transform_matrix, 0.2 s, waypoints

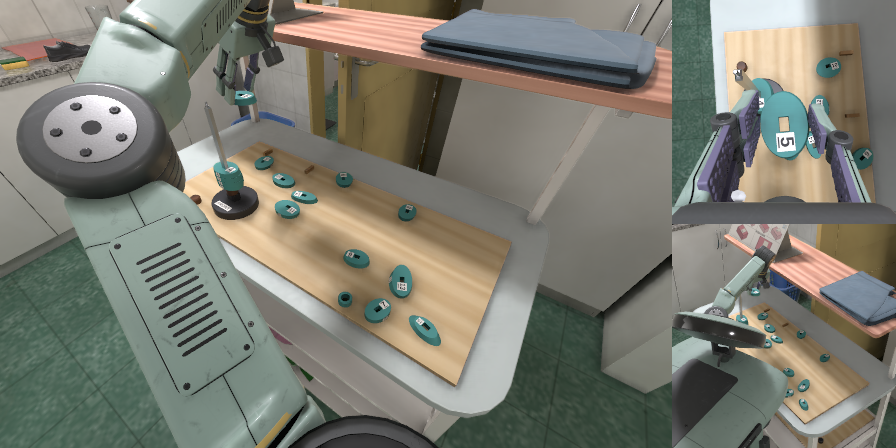R 806 353 319, 23 43 -87, 89 -45 1, 45. Base. Head 13 44. Camera 236 19 537, 70 16 -69, 22 -97 0
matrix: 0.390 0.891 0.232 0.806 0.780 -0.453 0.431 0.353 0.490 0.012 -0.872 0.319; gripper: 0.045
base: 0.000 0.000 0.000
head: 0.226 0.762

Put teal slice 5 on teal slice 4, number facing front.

matrix: 0.413 0.866 0.283 0.813 0.751 -0.500 0.431 0.389 0.514 0.034 -0.857 0.330; gripper: 0.040
